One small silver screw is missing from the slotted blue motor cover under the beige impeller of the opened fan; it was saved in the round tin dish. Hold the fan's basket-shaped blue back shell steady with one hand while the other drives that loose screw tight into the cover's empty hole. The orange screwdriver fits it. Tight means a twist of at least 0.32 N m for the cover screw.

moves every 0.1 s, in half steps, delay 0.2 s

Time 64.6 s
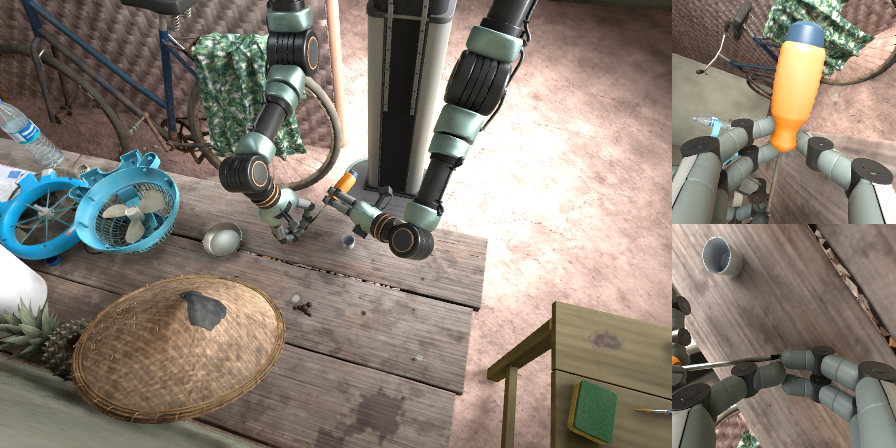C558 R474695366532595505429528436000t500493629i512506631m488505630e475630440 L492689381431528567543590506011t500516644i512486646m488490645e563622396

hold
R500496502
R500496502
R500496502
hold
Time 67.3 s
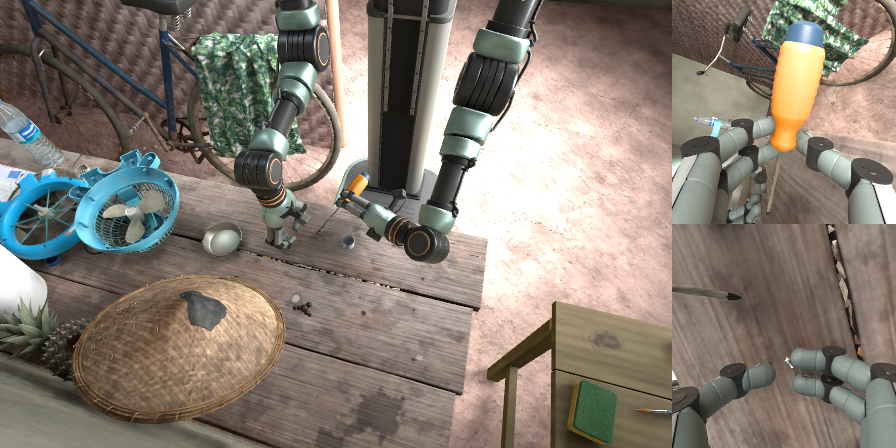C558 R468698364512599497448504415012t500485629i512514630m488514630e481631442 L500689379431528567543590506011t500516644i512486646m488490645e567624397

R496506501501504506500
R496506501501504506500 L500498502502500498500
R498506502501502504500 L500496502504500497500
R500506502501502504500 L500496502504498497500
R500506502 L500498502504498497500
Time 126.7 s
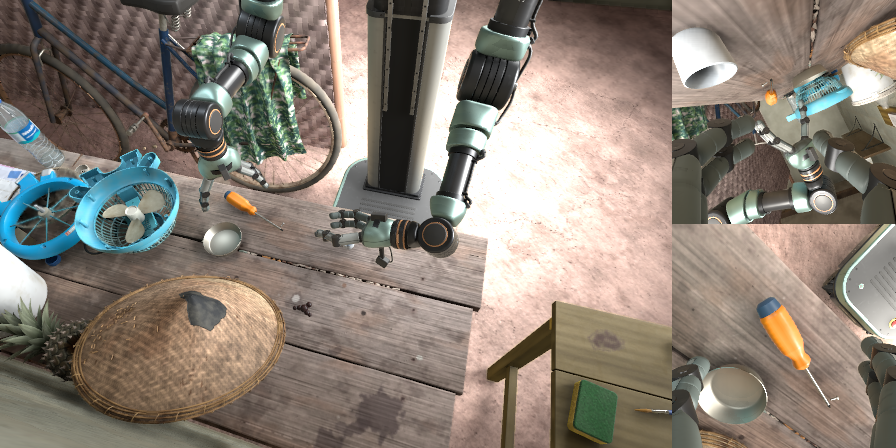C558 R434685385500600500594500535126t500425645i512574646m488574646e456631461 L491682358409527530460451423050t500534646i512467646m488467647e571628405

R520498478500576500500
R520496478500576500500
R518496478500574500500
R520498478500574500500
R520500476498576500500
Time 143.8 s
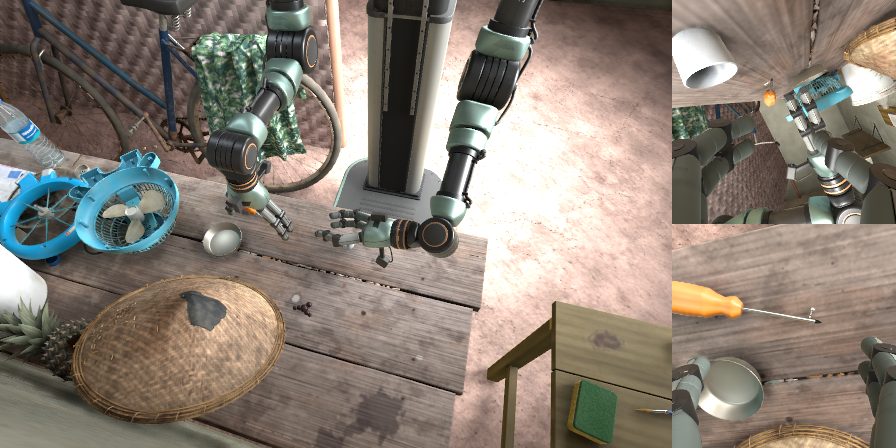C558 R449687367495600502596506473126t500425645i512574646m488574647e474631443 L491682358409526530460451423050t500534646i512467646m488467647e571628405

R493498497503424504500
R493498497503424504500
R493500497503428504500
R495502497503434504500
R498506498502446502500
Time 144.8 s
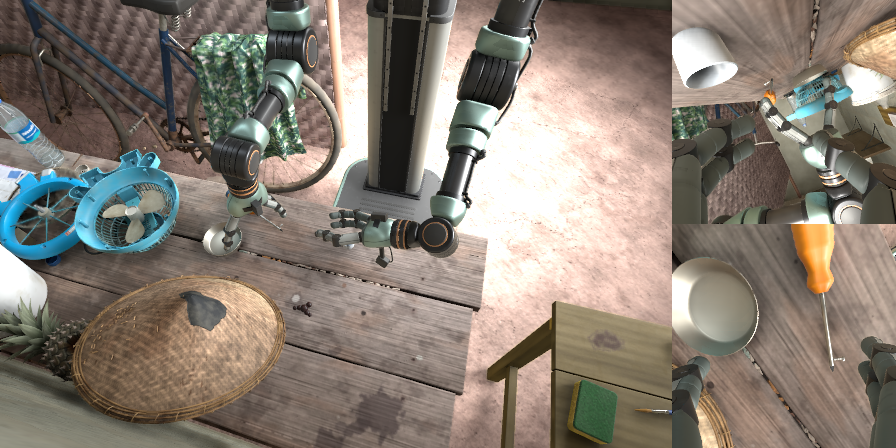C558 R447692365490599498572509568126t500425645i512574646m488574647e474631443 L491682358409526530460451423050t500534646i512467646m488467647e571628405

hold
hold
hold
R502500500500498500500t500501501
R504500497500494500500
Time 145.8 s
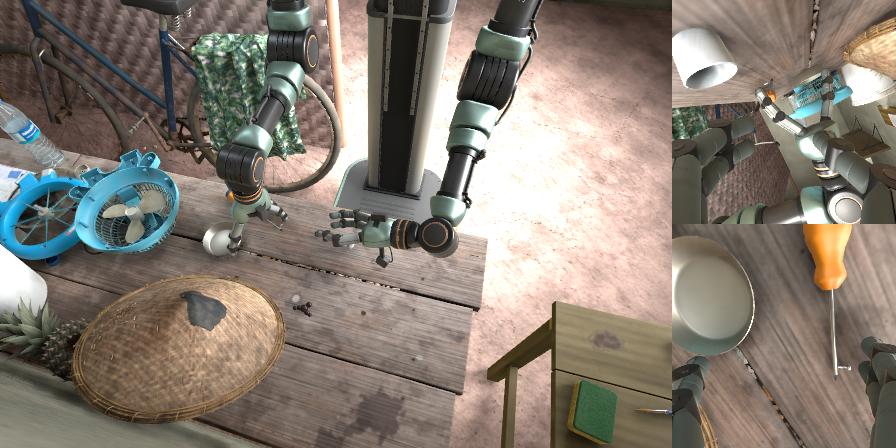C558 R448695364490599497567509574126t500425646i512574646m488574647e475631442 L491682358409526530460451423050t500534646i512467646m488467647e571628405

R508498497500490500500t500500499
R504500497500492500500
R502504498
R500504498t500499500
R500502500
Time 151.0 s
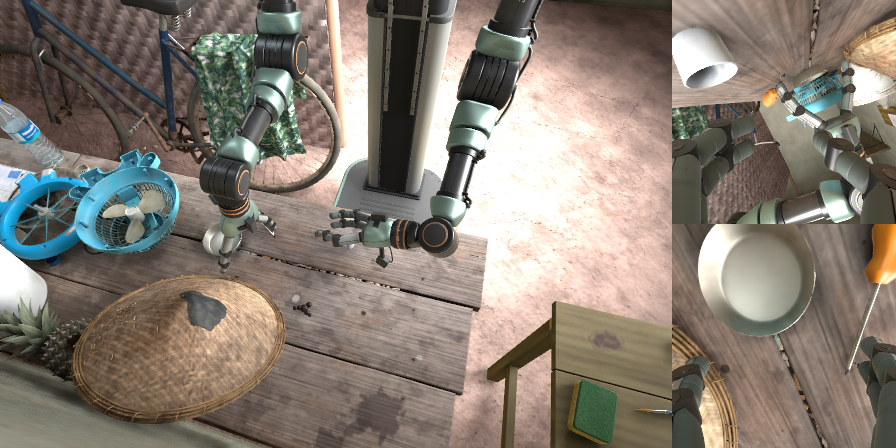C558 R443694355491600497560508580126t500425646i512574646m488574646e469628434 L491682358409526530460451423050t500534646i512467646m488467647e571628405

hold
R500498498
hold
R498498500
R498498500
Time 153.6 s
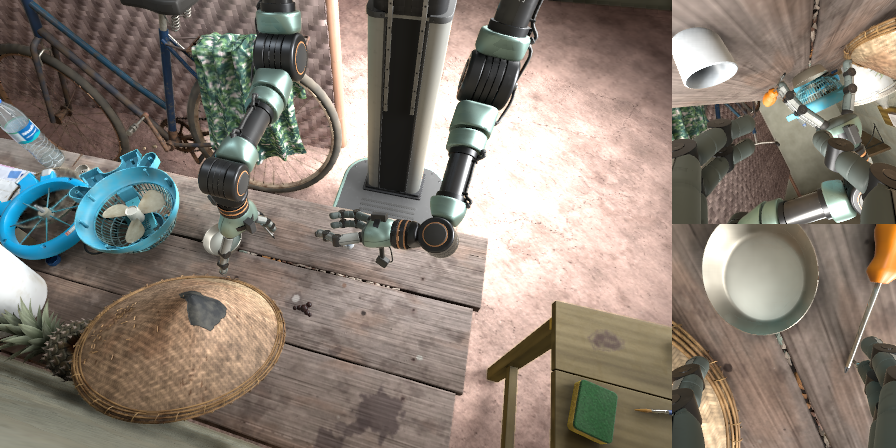C558 R443694355491600497560508580126t500424646i512574646m488574647e469628433 L491682358409526530460451423050t500534646i512467646m488467647e571628405

hold
R500498500
hold
hold
hold
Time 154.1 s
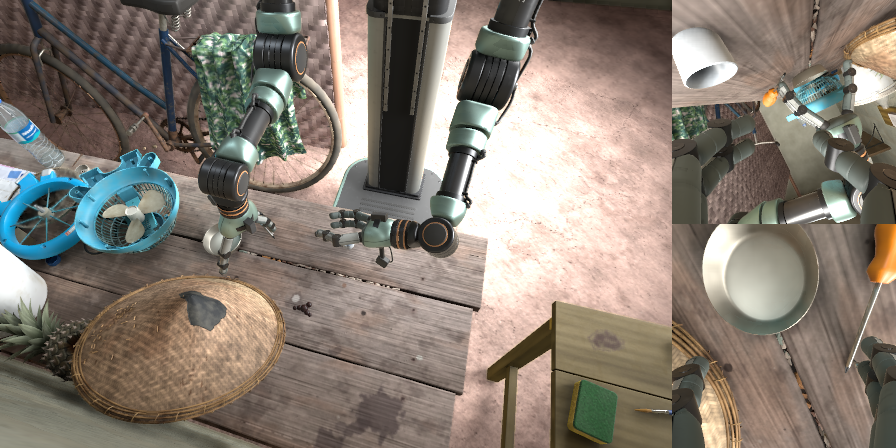C558 R443693355491600497560508580126t500424646i512574646m488574647e469628433 L491682358409526530460451423050t500534646i512467646m488467647e571628405

R500496502
hold
R501494504
R501492504
R500490502
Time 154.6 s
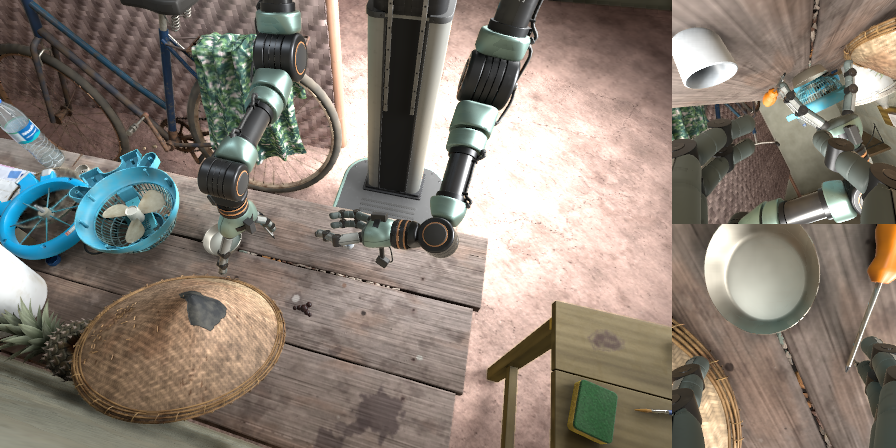C558 R442693355491600497560508580126t500424646i512574646m488574647e469628433 L491682358409526530460451423050t500534646i512467646m488467647e571628405

R502488502
R502486502
R503486504
hold
hold
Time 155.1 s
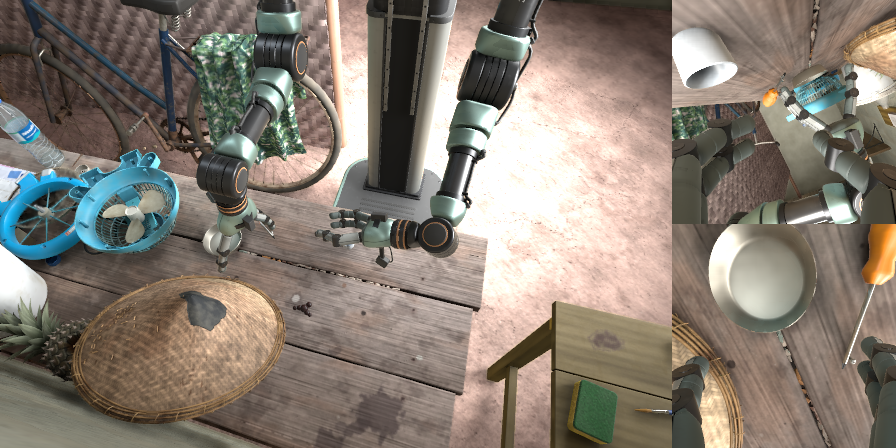C558 R443690355491600496560508580126t500424646i512574646m488574647e469628434 L491682358409526530460451423050t500534646i512467646m488467647e571628405

hold
R496498511
R492500522
R487506527
R488512525
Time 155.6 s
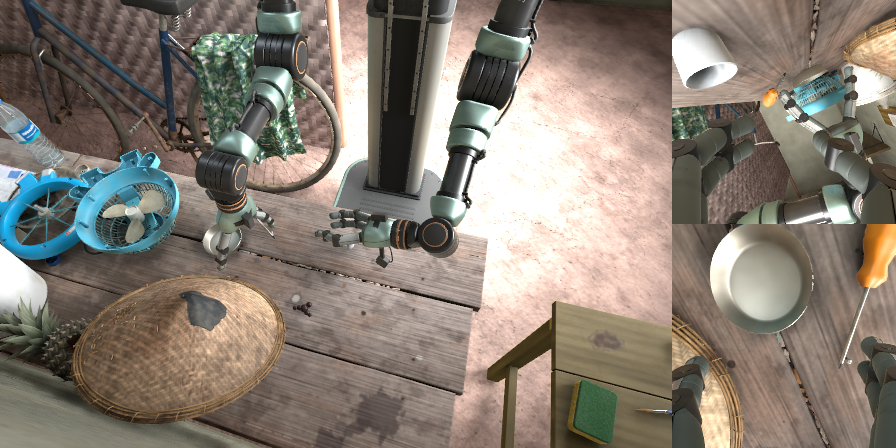C558 R442690357491600497560508580126t500424646i512574646m488574647e469629436 L491682358409526530460451423050t500534646i512467646m488467647e571628405

R493516516
R497520507
R498516500
R495508497
R495502493
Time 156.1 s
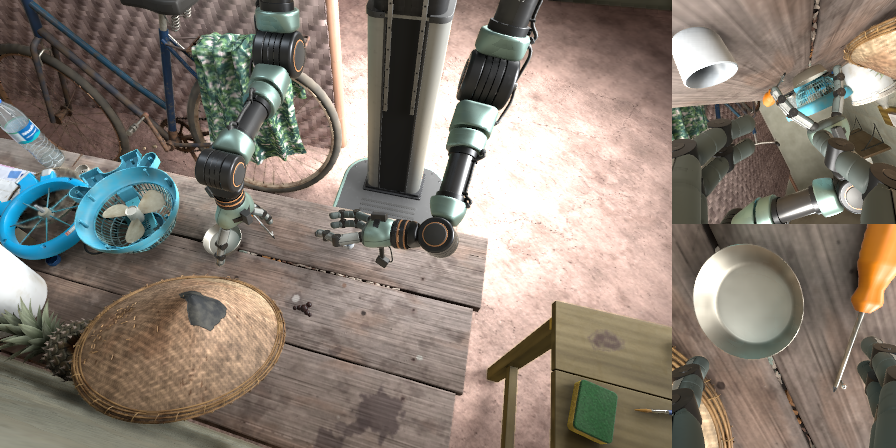C558 R440695360491600497560508580126t500424646i512574646m488574647e467630439 L491682358409526530460451423050t500534646i512467646m488467647e571628405

R493498493
R495492495
R495486497
R500482500
R502480502
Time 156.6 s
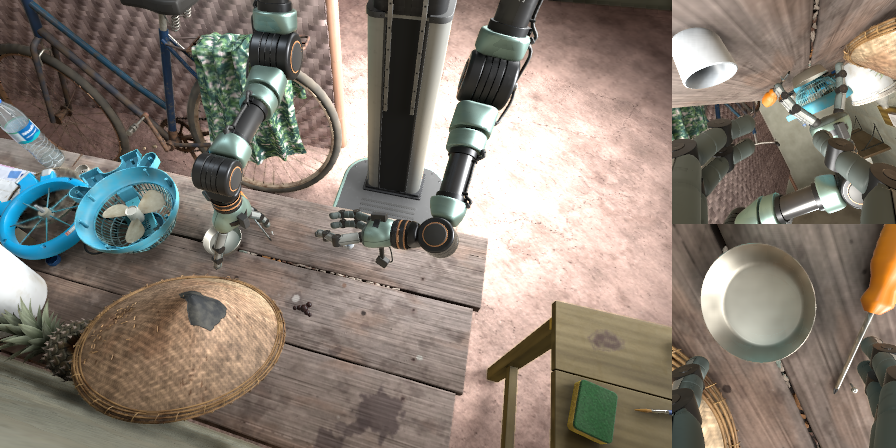C558 R438694358491600497560508580126t500424646i512574646m488574647e466629437 L491682358409527530460451423050t500534646i512467646m488467647e571628405

R503486504
hold
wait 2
R502492502500504500500t500509500i500491500m500492500
R505486503500510500500t500512500i500488500m500488500
R507482505500516498500t500511500i500488500m500489500
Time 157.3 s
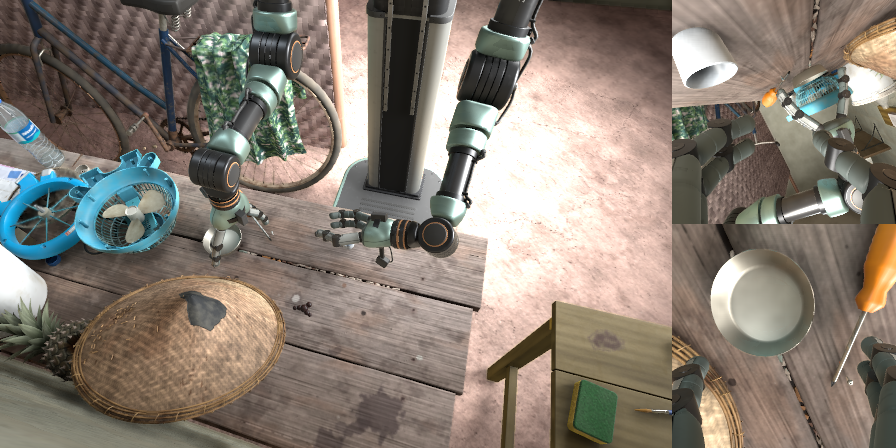C558 R438692359491600497560508580126t500425646i512574646m488573647e466629437 L491682358409526530460451423050t500534646i512467646m488467647e571628405

R507480505500518498500t500509499i500489499m500490499
R507480505498520498500t500507500i500489500m500490500
R509482504500522498500t500506500i500488500m500489500
R509488504500522498500t500506500i500487500m500489500
R511494506500520500500t500507500i500488500m500489500
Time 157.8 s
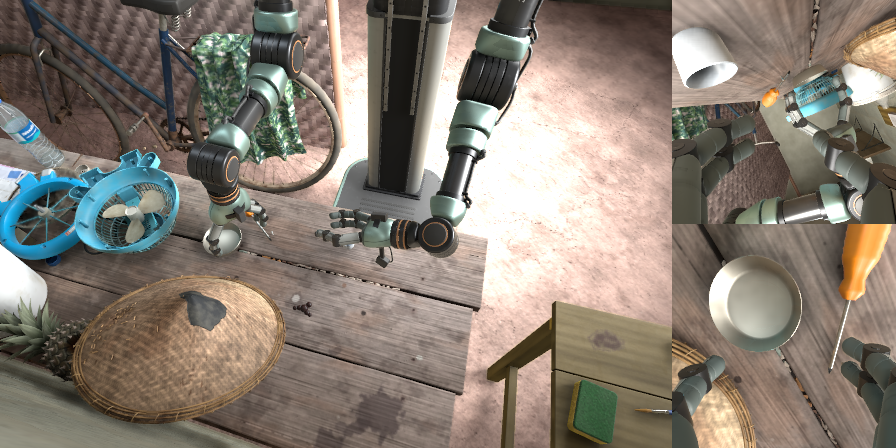C558 R440687360492600497573508568095t500442646i512553647m488554647e467629438 L491682358409526530460451423050t500534646i512467646m488467647e571628405

R512498508500520500500t500507500i500488500m500489500
R511498506500520498500t500508500i500488500m500488500
R509500506500518498500t500509500i500488500m500488500
R509500506500518498500t500509500i500488500m500488500
R512500508500520498500t500509500i500488500m500488500
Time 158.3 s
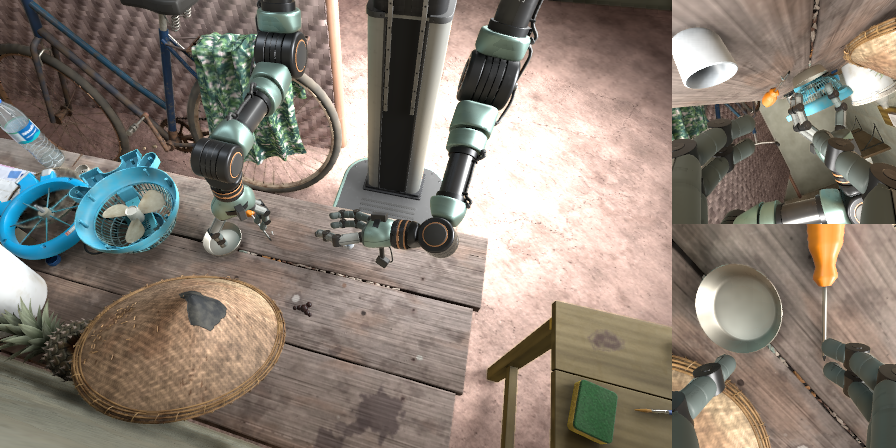C558 R442686361493600498583507555070t500451646i512537647m488539647e469630438 L491682358409526530460451423050t500534646i512467646m488467647e571628405

R512498508500520498500t500509500i500488500m500487500
R511498506500518498500t500512500i500488500m500487500
R511498504500518498500t500512500i500490500m500488500
R511500506500520498500t500513500i500495500m500494500
R511500506500520500500t500513500i500496500m500495500
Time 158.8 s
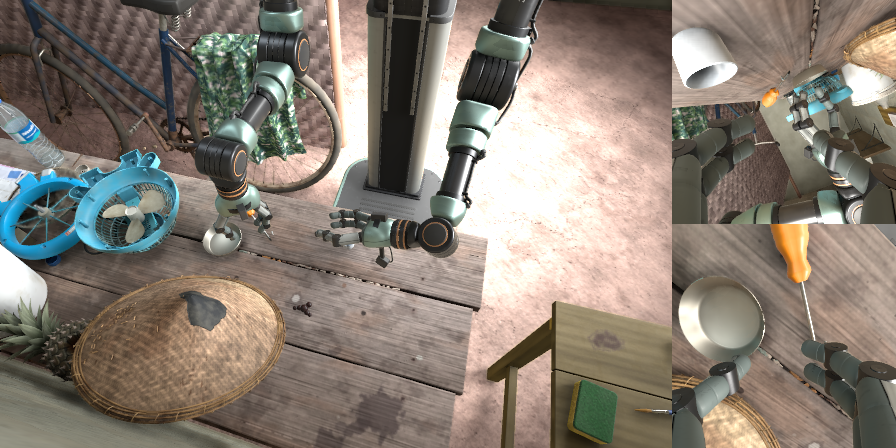C558 R445687362494600499592505539038t500466646i512520647m488521647e470630439 L491682358409526530460451423050t500534646i512467646m488467647e571628405

R511500506498520500500t500513500
R509500506498518498500t500508497i500493498m500492497
R510500508500518498500t500504500i500499500m500499500
R509498506500520498500t500502500
R511498506500520498500
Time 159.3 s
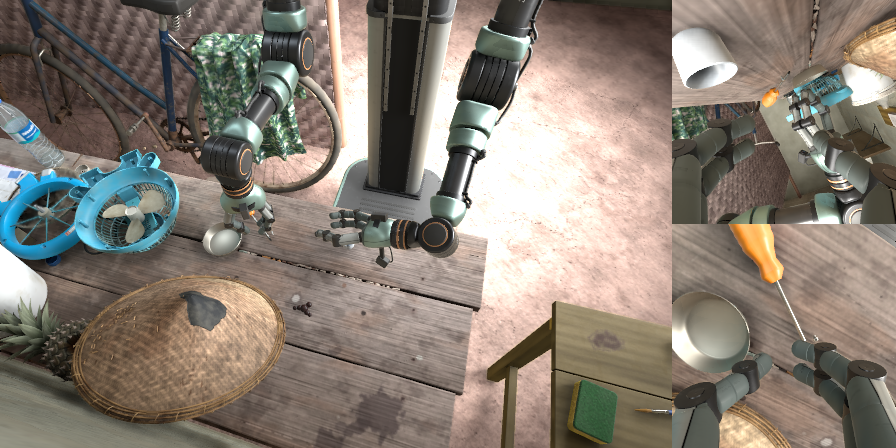C558 R448687363495600500597505523013t500483645i512513646m488512646e472630440 L491682358409526530460451423050t500534646i512467646m488467647e571628405

R511498506500518498500m500501500
R511500506500518498500
R511500506500520498500
R512500508500520498500
R512500508500520498500
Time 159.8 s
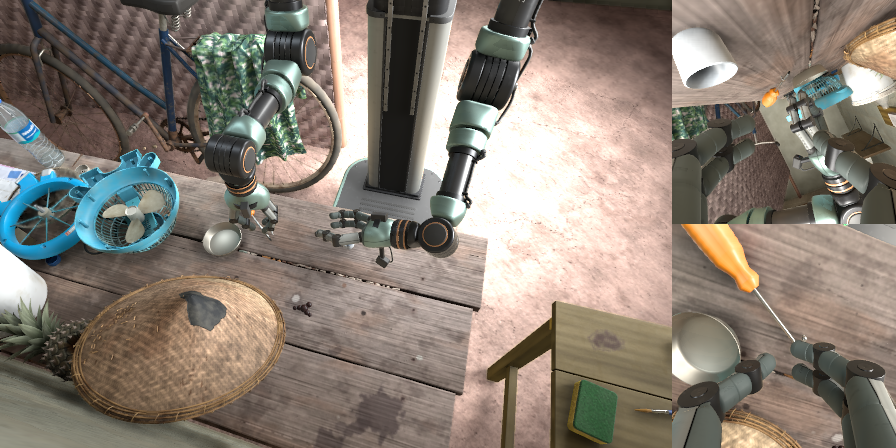C558 R451688365497600500600503503013t500484646i512514647m488514647e474631442 L491682358409526530460451423050t500534646i512467646m488467647e571628405

R512500508500518498500
R509498506500518500500
R509498506500518500500
R509500506500520498500
R509500506500518498500
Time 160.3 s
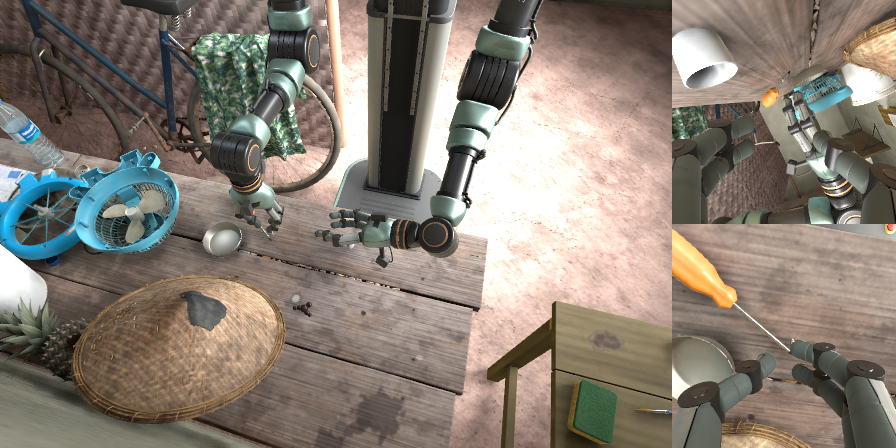C558 R453688366498600500599502486013t500484646i512514647m488514647e476631443 L491682358409526530460451423050t500534646i512467646m488467647e571628405

R509500504500514498500
R507504505500512498500
R505506505500510500500
R505508503
R504510501500502500500
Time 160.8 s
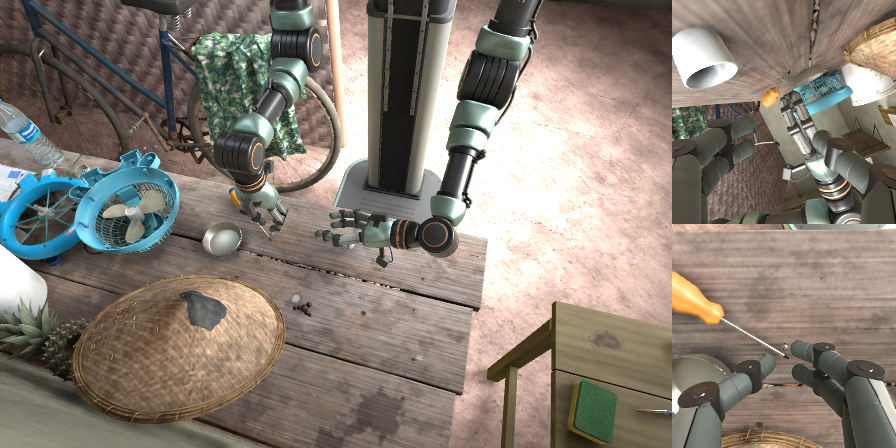C558 R455689367500600500596500473013t500484646i512514647m488514647e477631444 L491682358409526530460451423050t500534646i512467646m488467647e571628405

R500512502
R498512502
R500510502
R502508502
R502504500
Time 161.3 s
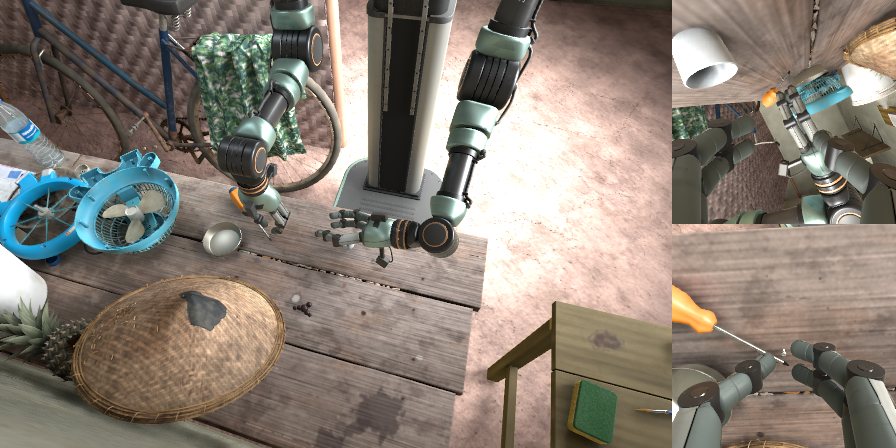C558 R455692368500600501596500472013t500484646i512514647m488514647e477631444 L491682358409526530460451423050t500534646i512467646m488467647e571628405

hold
R500498502
hold
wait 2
R500500502498500498500
R500502502
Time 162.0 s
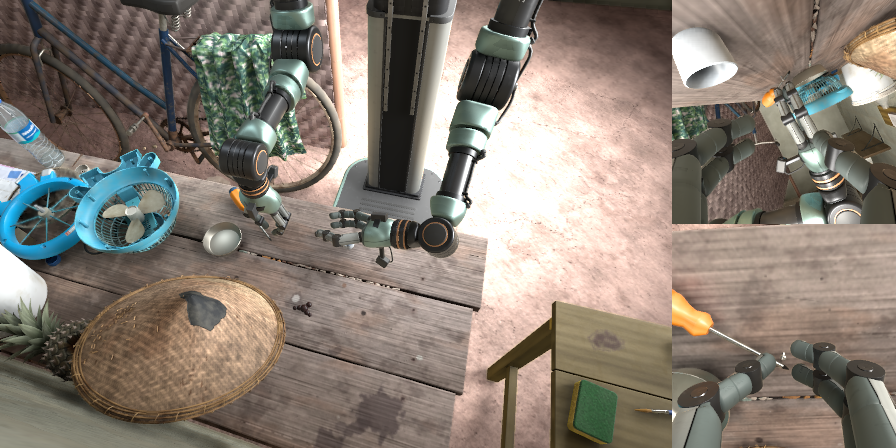C558 R455693368500600500596500472013t500484646i512514647m488514647e477631444 L491682358409526530460451423050t500534646i512467646m488467647e571628405

R498504502498502498500
R498504502498502498500
R499504504497500496500
R501506504
R500506502498500498500
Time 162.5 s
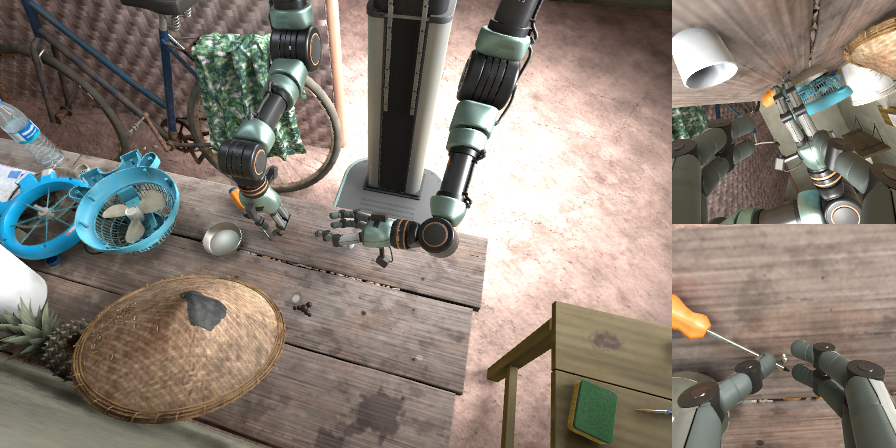C558 R455694368502600498596497471013t500484646i512514647m488514647e476632445 L491682358409526530460451423050t500534646i512467646m488467647e571628405

R500506502
R500506502
R502506502
R502506502
R500504502
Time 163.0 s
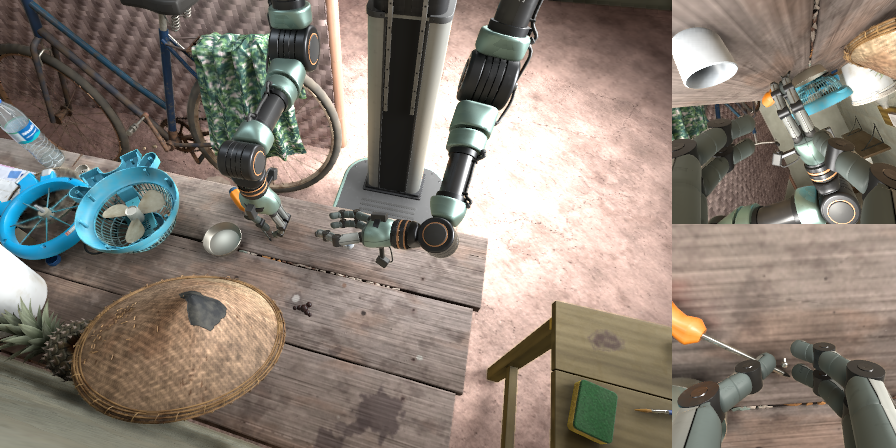C558 R455697368503600498596497471013t500484646i512514647m488514647e475632446 L491682358409526530460451423050t500534646i512467646m488467647e571628405

R500502502
hold
hold
hold
R502500500
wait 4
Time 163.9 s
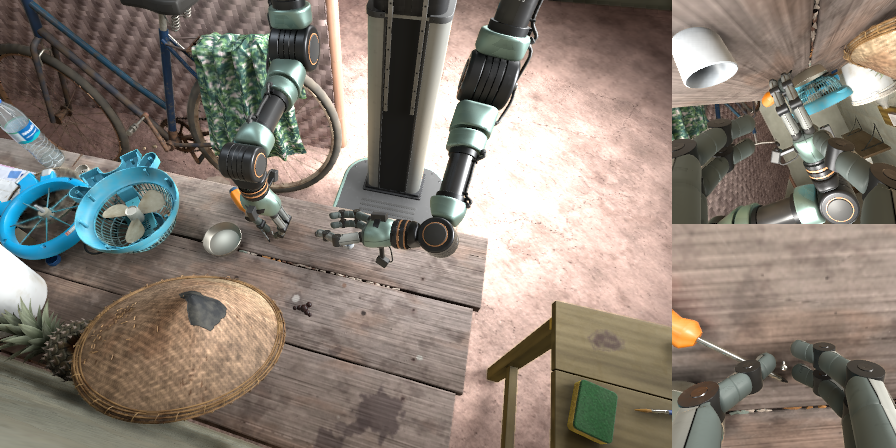C558 R455697368503600498596497471013t500484646i512514647m488514647e475632446 L491682358409526530460451423050t500534646i512467646m488467647e571628405

R503498504t500501500
hold
R500500502
hold
hold
hold
Rt500499500
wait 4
Rt500504500i500495500m500495500
hold
Rt500504500i500495500m500495500
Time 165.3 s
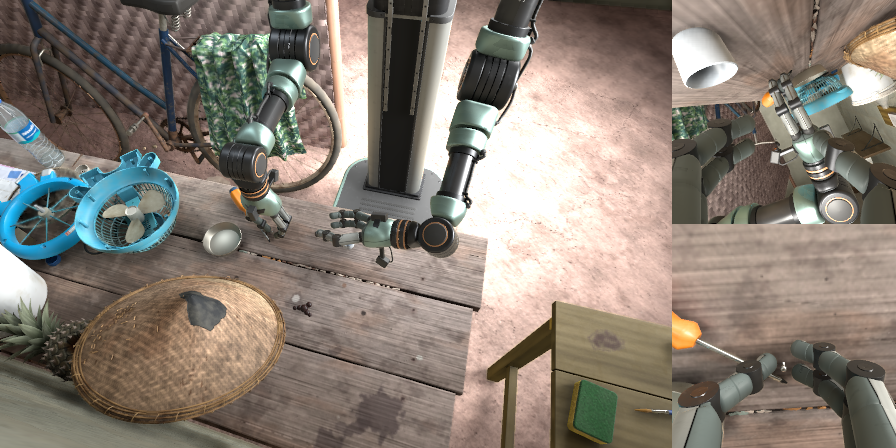C558 R455698368503600497596497471009t500486645i512512647m488512647e475632446 L491682358409526530460451423050t500534646i512467646m488467647e571628405

R500498502t500504500i500495500m500495500
Rt500504500i500495500m500495500
Rt500504500i500495500m500495500
Rt500501500i500499500m500499500
Rt500503498i500498498m500497498
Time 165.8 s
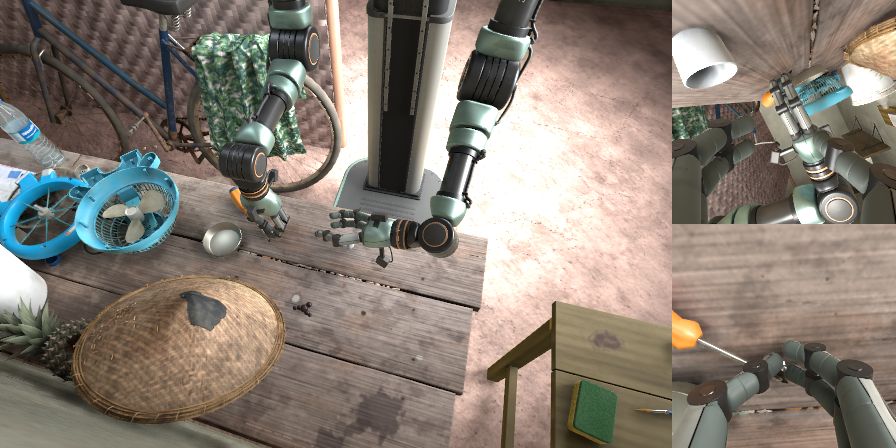C558 R455697368503600497596497471000t500491646i512505647m488507647e475632446 L491682358409526530460451423050t500534646i512467646m488467647e571628405

hold
Rt500505498i500497499m500494498
Rt500504499
hold
hold
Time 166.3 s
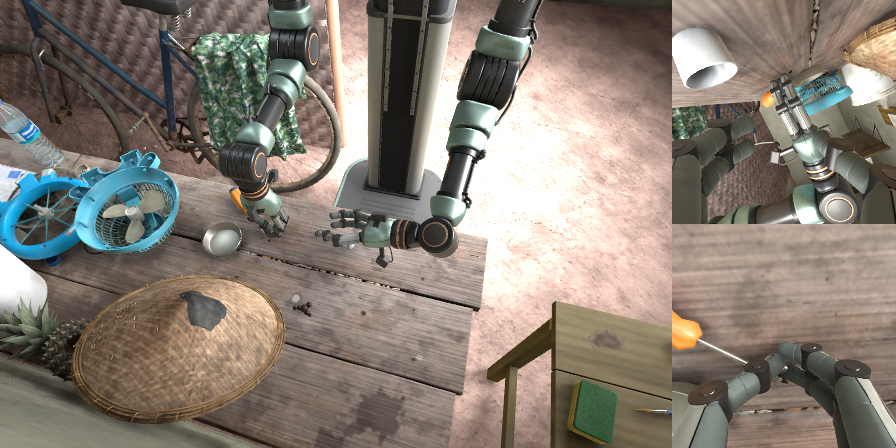C558 R455698368503600497596497471000t500492645i512503646m488507647e475632446 L491682358409526530460451423050t500534646i512467646m488467647e571628405

R500494502
R500488502
R500486500
R502486500
R502486502
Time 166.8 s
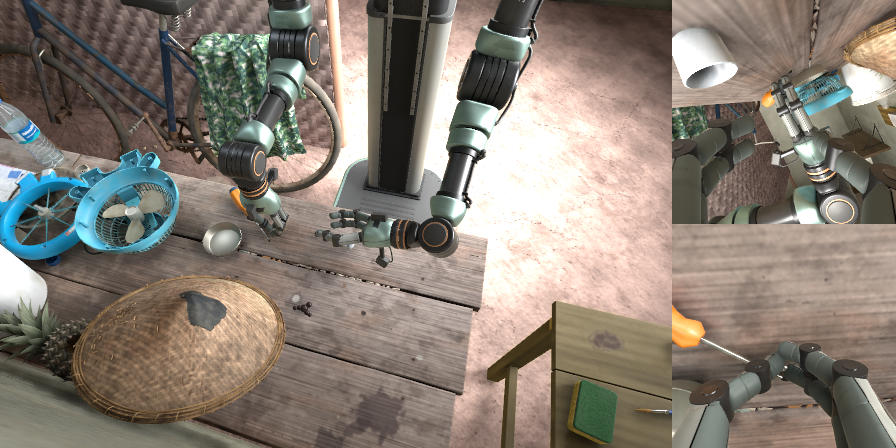C558 R455696368503600497596497471000t500492645i512503646m488507647e475632446 L491682358409526530460451423050t500534646i512467646m488467647e571628405

R500486502
R500486502
R500488500
R500492502
hold
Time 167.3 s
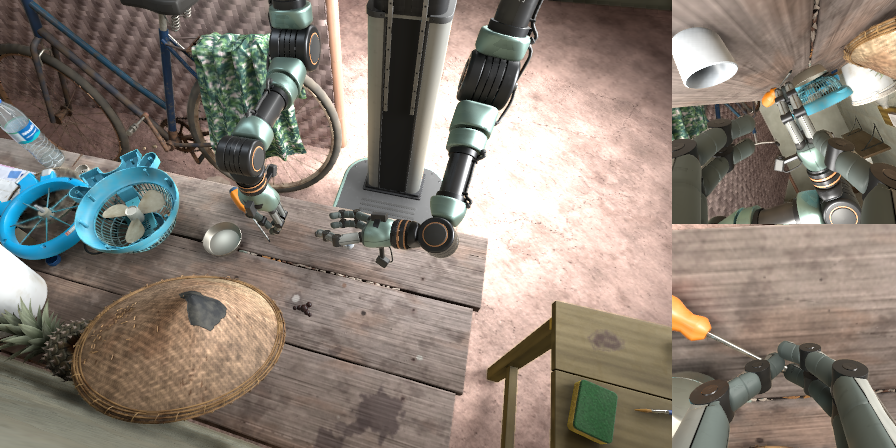C558 R455693368503600497596496471000t500492645i512503646m488507647e476632446 L491682358409526530460451423050t500534646i512467646m488467647e571628405

hold
hold
R498488502500504500500
R494478503500510500500
R491464504500516500500
R487452506500522500500
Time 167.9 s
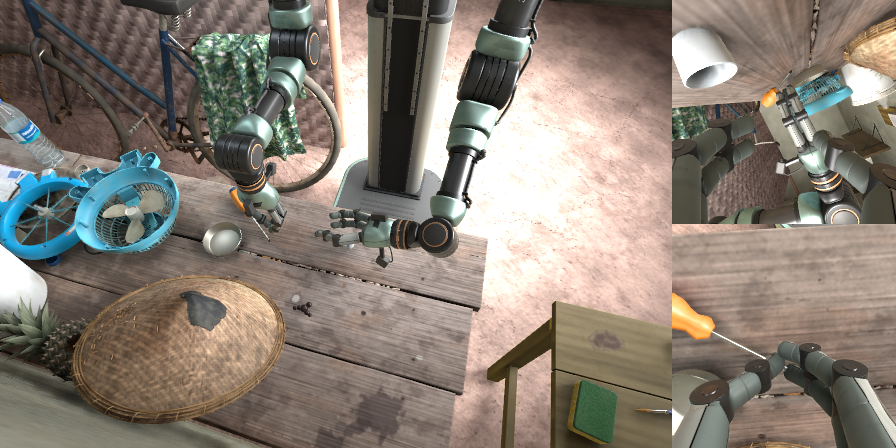C558 R454690368503600497594497467000t500492645i512503646m488507647e475632446 L491682358409526530460451423050t500534646i512467646m488467647e571628405

R483438507500530500500
R479430508500534500500
R475428507500536500500
R473434507500536500500
R467442508500538500500
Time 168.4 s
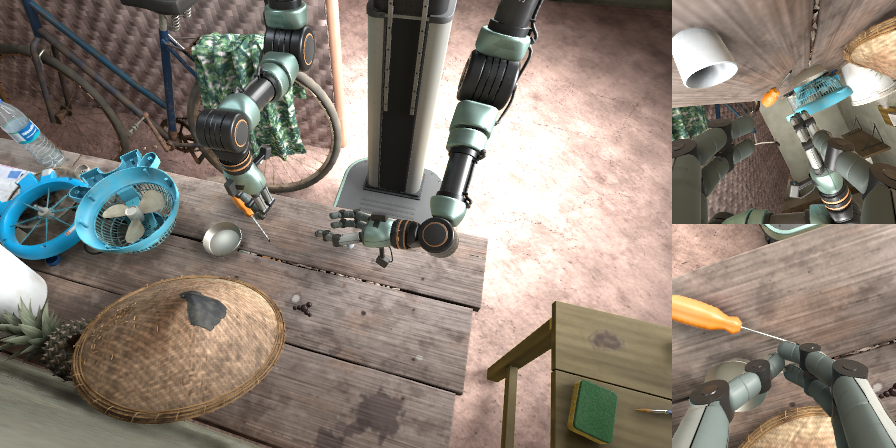C558 R450675370502600497583496444000t500492645i512503646m488507647e471632447 L491682358409526530460451423050t500534646i512467646m488467647e571628405

R465452510500538500500
R461462511502538500500
R457468512502538500500
R453474511500538500500
R451480511500536500500
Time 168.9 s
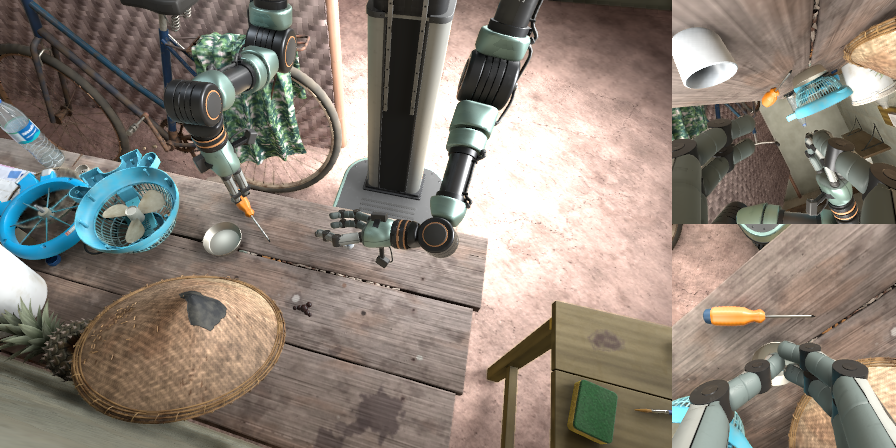C558 R439663372501600497556497417000t500492645i512503646m488507647e459630447 L491682358409526530460451423050t500534646i512467646m488467647e571628405

R451486511500536500500
R448490514500538500500
R446494514500538500500
R445498512500538500500
R445500512500538500500
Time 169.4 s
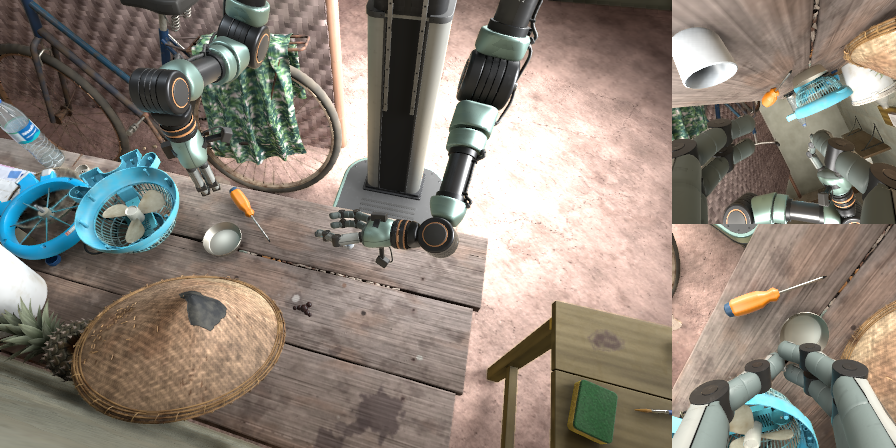C558 R425660375500600497525497403000t500492645i512503646m488507647e444627450 L491682358409527530460451423050t500534646i512467646m488467647e571628405

R445500512500536502500
R445498512498536502500
R445498512500536500500
R445500512500538500500
R445500512500538500500
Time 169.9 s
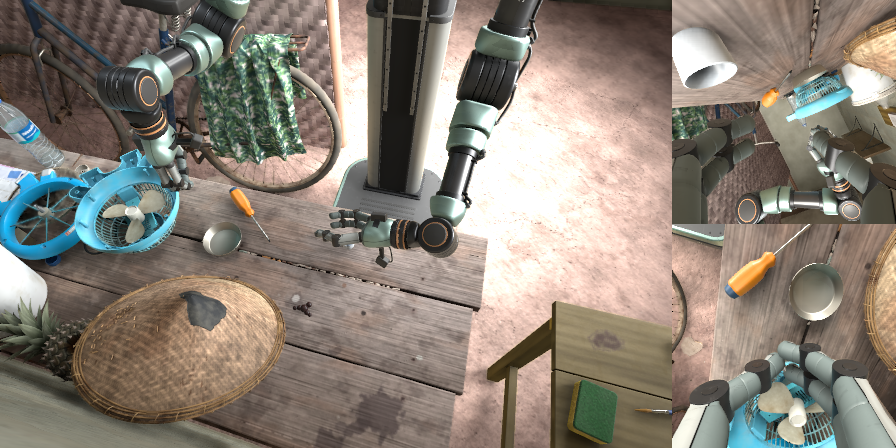C558 R411661378499600497495497400000t500492645i512503646m488507647e431621454 L491682358409527530460451423050t500534646i512467646m488467647e571628405

R446500514500538500500t500503499m500494497
R446498514500536502500
R445498512500536502500
R445500512498536500500
R447500512498536500500
